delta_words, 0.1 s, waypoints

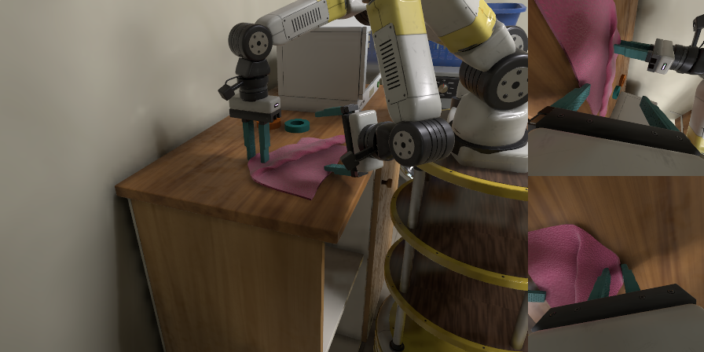R -34 380 871, 0 100 0, -86 0 51, 26. L 120 327 811, -45 31 84, -14 -95 27, 108. Camera 1306, -2 45 89, 100 5 0

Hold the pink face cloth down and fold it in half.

R right 9 down 2 near 6 tipaway 0 close 13 L down 2 ccw 1 open 2
